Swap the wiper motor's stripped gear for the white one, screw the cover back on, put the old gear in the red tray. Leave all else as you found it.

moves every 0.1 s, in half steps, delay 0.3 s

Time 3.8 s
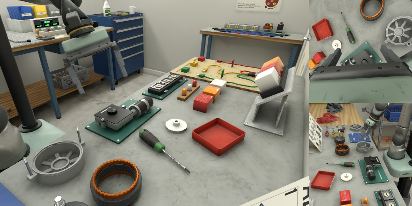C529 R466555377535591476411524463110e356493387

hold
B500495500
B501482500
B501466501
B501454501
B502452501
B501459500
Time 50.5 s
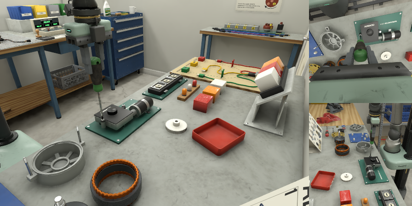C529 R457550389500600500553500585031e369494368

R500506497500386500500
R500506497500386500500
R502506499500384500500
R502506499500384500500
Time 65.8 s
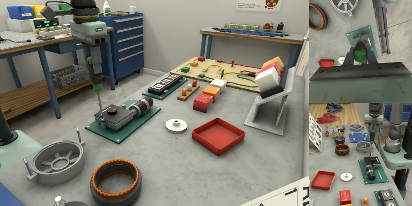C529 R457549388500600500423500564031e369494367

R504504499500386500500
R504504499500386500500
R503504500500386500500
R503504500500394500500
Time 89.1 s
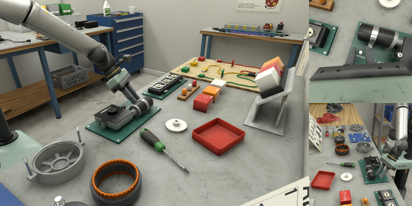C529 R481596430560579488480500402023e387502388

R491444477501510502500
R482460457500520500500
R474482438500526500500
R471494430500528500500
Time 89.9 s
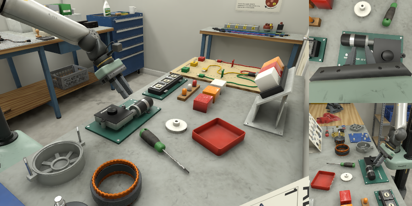C529 R475583415556580476460500408023e378497381

R498522494
R500514500
hold
hold
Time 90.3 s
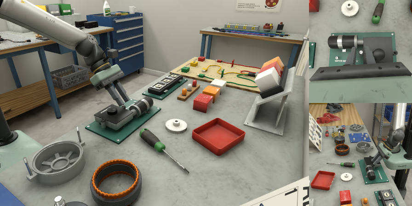C529 R473587409554580472453500412023e377497379

hold
R500500500500500500476
hold
hold
hold
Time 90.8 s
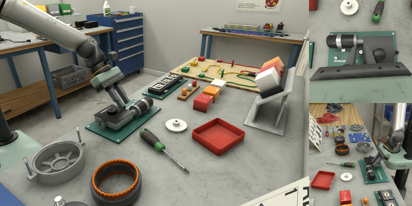C529 R473588410553580472453500412023e378497380

R500500500500498500500
R500500500500484500500
R501498502500468500500
R501498502500462500500
R501496502500464500500
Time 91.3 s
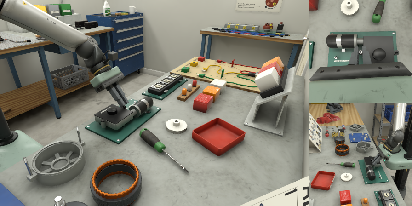C529 R473588410554580473455500411009e378497380

R501496502500478500500
R500496500
hold
R500496500
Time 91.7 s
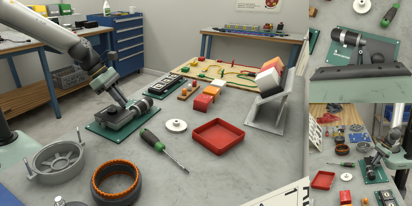C529 R473588410559580488480500402009e373495375

R500494500
R500490500
R500486500
R500482500
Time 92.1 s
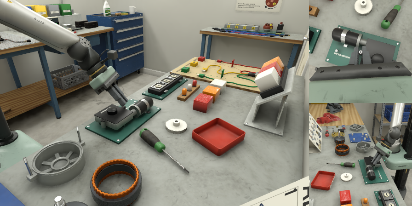C529 R473587410559580488481500402009e372495375

R500486500
hold
hold
hold
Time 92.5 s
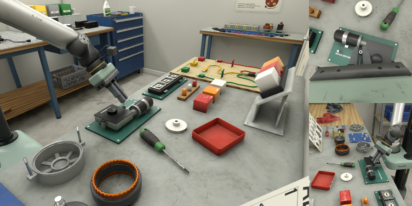C529 R473584410559580488480500402009e371495374

hold
hold
R498502501
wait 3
R502492513
R506488530
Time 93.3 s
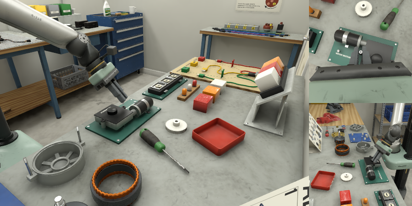C529 R473584410559580488480500402009e371495374

R509500545
R510520549
R508544536
R503562518
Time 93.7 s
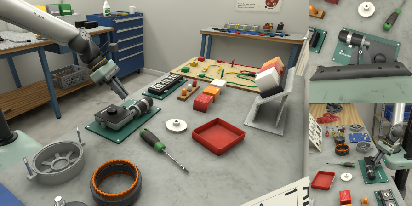C529 R474582414559580488480500402009e372495375

R501556504
R500538500
R500518500
hold
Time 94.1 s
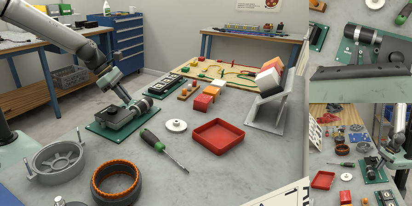C529 R475593421559580488480500402009e379498380

R499502498
hold
R499502498500500500514
hold
hold
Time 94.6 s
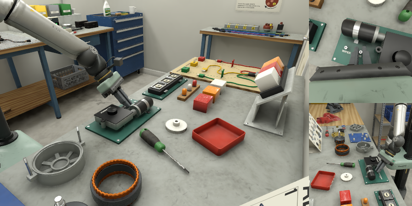C529 R475596421560579488481500402009e381499382

hold
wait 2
R500482500
R500462500
R499440498
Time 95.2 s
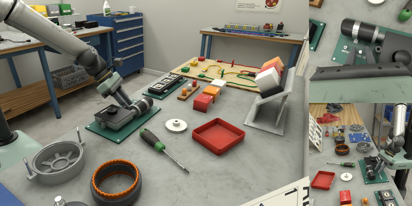C529 R475596421560579488480500402023e381499382

R498426494500502500524
R489434478500508500500
R480454461499512498500
R472476439499518498500
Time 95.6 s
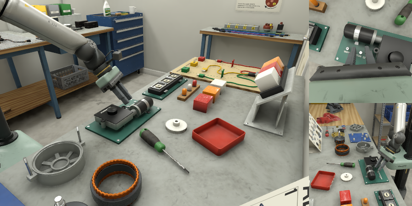C529 R475589421560579488481500402023e378497379

R466492424499524498500
R468504430499522498500
R474510445499516498500
R484530467499510498500
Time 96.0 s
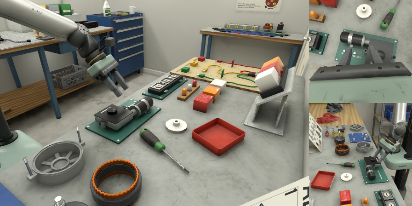C529 R471578412559579483472500404047e369494374

R492546486499506498500
R498546497
R500534500
hold
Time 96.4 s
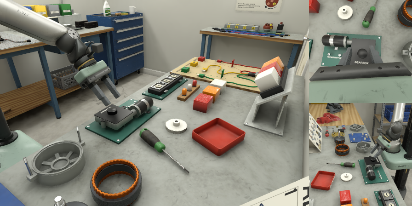C529 R465581400558578475460500408047e364493371

R501504502
hold
hold
R500500500500500500481
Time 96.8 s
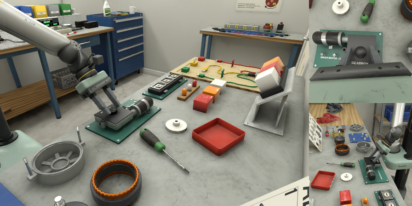C529 R465588400557578474459500409047e367494373

hold
hold
hold
R500498500
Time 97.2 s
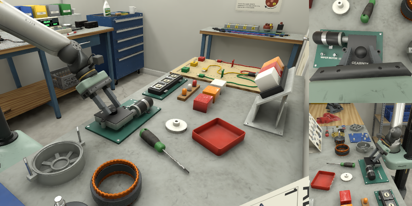C529 R465588400558578474459500409033e368494373

R500482500500500500493
R500462500500500500504
R502448496
R506448488
R521464468
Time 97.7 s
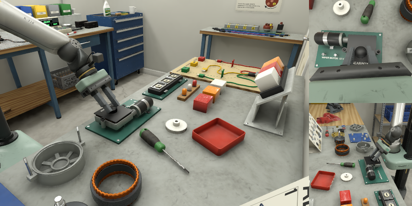C529 R465586400558578474459500409033e367494372

R538484446
R550496428
R556500419
R558500415
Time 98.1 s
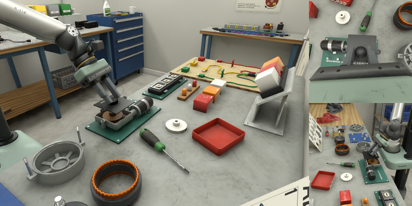C529 R467577396557578474459500409033e363493370

R558500415
R560498414
R560498414
R558500415e543510499
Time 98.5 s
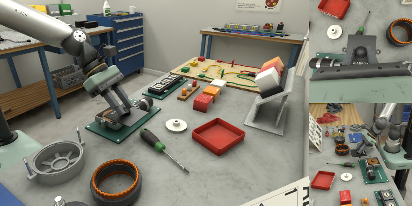C529 R481576377557578474459500409033e367494369

R558500415
R559498417
R558500413
R559500417
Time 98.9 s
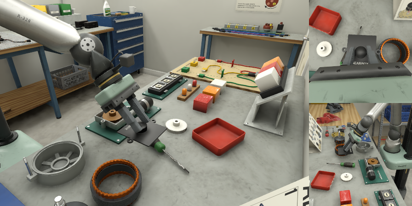C529 R494576358557578474459500409033e376495368

R559500417
R554506420
R549518427
R535542449
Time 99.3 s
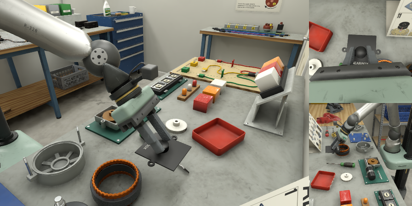C529 R507576339557578474459500409033e387499364

R519566472
R509574491
R502572499
R498556501
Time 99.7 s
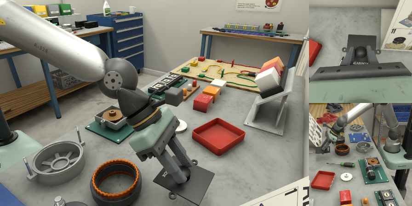C529 R516583325557578474459500409033e399505357

R498534501
R498516501
hold
hold
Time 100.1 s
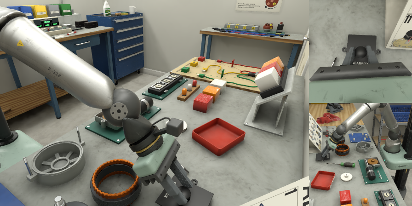C529 R517597325558578474459500409033e405508356

R500502500501500502515
hold
hold
hold
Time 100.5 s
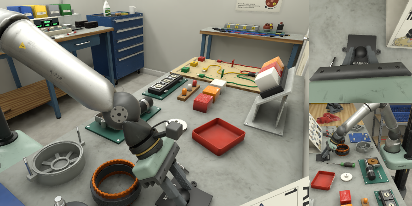C529 R517598325558578474459500409038e405509357

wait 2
R500478500e493494507
R500456500e482488505
R498432504
R494422509500498500490
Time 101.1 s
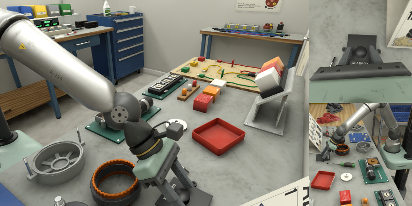C529 R517598325557578474459500409048e406509356

R477434531500496500500
R462460554500494500500
R451482576500492500500
R442496585500490500500
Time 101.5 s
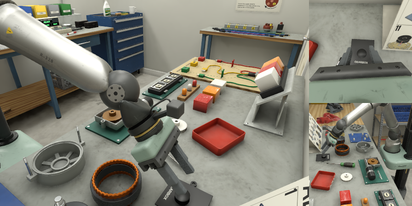C529 R516585326557578475459500409038e400505357

R440500589500490500500
R440500589500490500500
R440502589500490500500
R440502589500490500500
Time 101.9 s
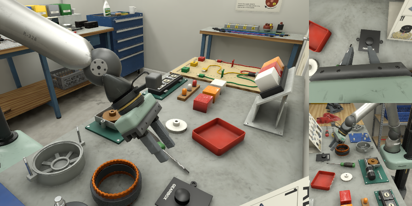C529 R506579341559578478465500406038e388499362

R440500589500490500500
R438500590500490500500
R438500590500490500500
R438500590500490500500
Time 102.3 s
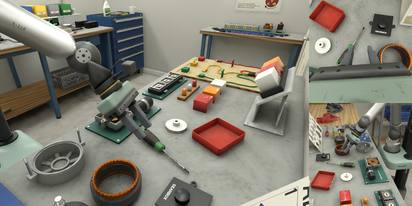C529 R492579361561577482472500404038e375495366

R440500589499490498500
R440502586499490498500
R446504577500490500500
R456510565500492500500
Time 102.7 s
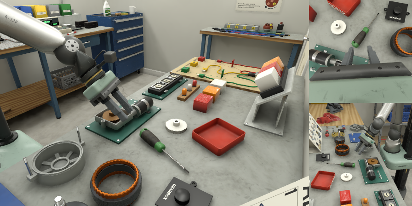C529 R479579380563577487480500402038e364493367

R471532542
R488552521500498500500
R497552507
R498540501
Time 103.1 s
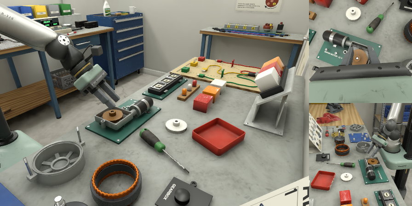C529 R467580397565576491486500401038e358493368

R500520500
hold
hold
hold
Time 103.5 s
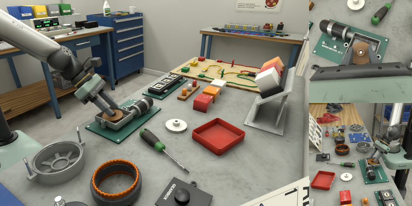C529 R465590400565576491487500401038e363493370

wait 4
R502500499500500500479
hold
hold
hold
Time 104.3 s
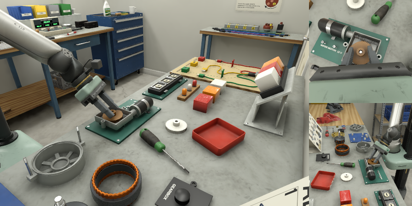C529 R465591400565576491487500401038e363493370

R500490500
R500472500500500500492
R500456500
R502446499
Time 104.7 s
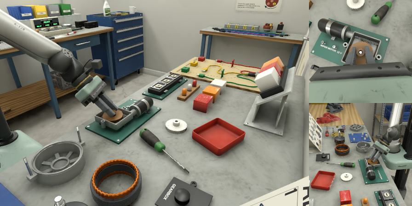C529 R465591400565576491487500401023e363493370

R517452496
R539472490
R565488484
R581496480
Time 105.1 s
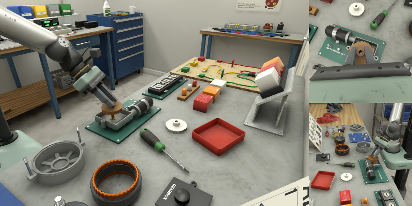C529 R466581400565576491487500401023e358493368

R593500476
R598500475
R598500475e572518515
R598498475
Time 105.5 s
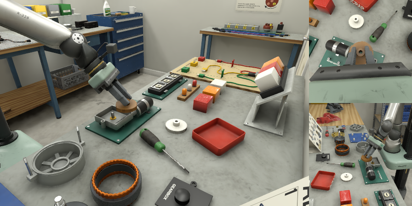C529 R481578396564576491487500401023e366494369

R597498478
R598500473
R598500475
R596498477
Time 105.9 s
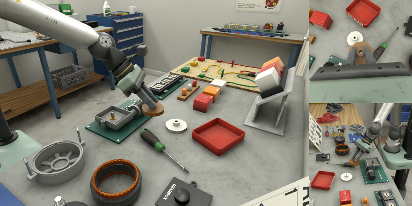C529 R503578391564576491487499401023e383498372

R596498477
R598500475
R592504477
R579510481
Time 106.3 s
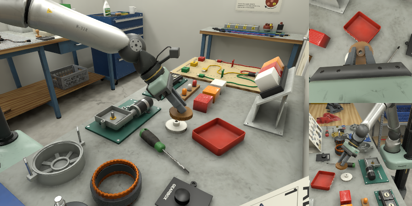C529 R524578385564576491487499401023e400506371

R558514486
R535516490
R515510497
hold
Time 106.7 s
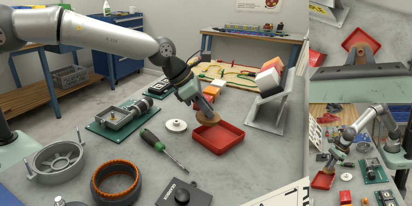C529 R543580380564576491487500401023e417517368

hold
hold
hold
hold
hold
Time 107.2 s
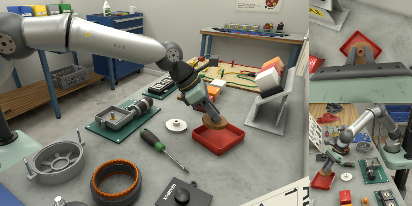C529 R546582380565576491487500401023e421521368

R498502501
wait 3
R516510501
R528526502
R527550500
R517558500
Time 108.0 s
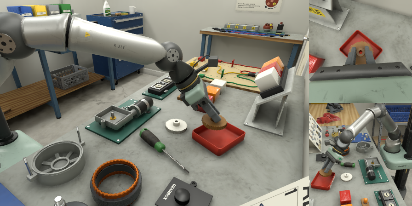C529 R546582380565576491487500401023e421521368

R507552500
R500536500
R498518501
hold
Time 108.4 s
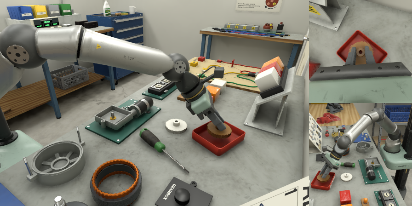C529 R551592380565576491487500401023e427528369

hold
R499502498500500500515
hold
hold
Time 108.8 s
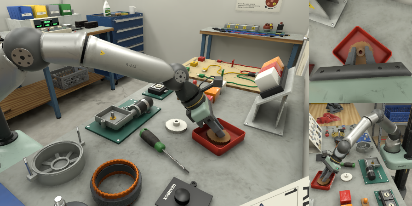C529 R552596380565576491487500401023e428529369

hold
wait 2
R500478500
R500454500
R497434502e487484502
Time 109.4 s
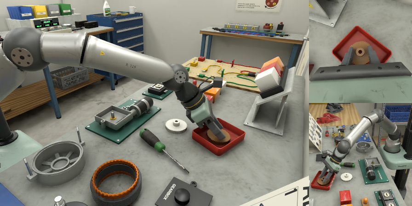C529 R552597380565576491487500401038e427529369

R487428506501504502500e480478509
R462444519501510502500
R439472528501516502500
R420494539500522503500
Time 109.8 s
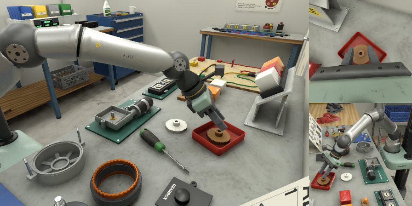C529 R551586380565576491487500401038e426527369

R409504542500524503500
R409508542501524502500
R419508535501522502500
R441506527498516501500
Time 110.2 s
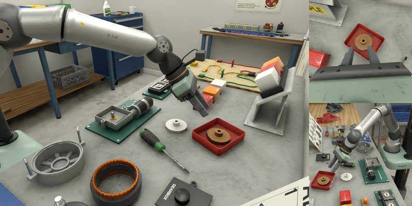C529 R536581387562577483474500403038e416517375

R463504516498512501500
R481502508
hold
hold
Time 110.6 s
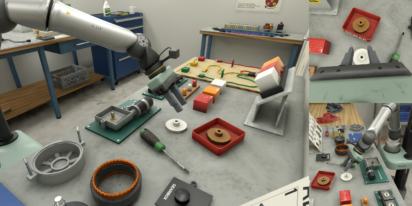C529 R521582394559577475460500408038e404510383

hold
R492518503
R487536506
R495554503
R505564497
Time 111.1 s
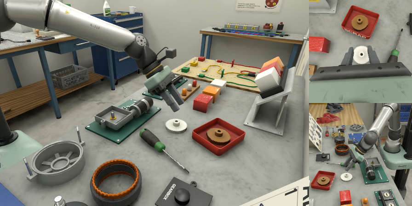C529 R519582395558577474459500409038e403509384

R509554496
R508534497
R503516498
hold
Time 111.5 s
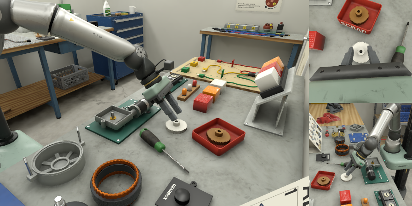C529 R519593395558577474459500409038e405511386

hold
R501500502
R500500500500500500479
R500500500
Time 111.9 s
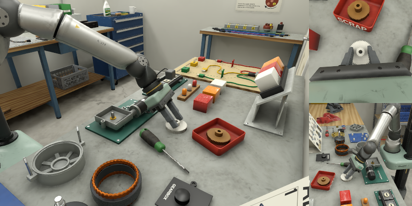C529 R519598395558577474459500409038e407513387

hold
hold
R500496500
R500480500500500500492
R500460500
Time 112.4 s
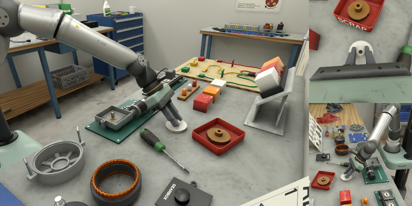C529 R519598395558577474459500409023e407513387

R496438501
R488426501
R465436503
R439460506
